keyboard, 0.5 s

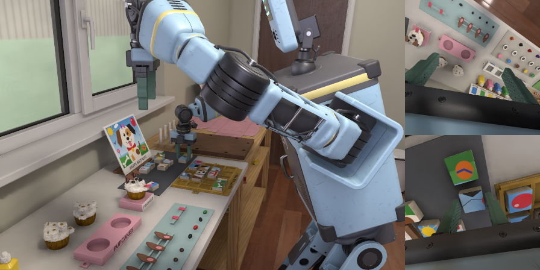R -75 580 1508, 1 100 1, 94 0 -34, 43. L -128 169 816, 0 100 0, -1 0 -100, 110. Base. Camera 605, 1 30 95, 100 -2 0

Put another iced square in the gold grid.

R> f3 s1 x6
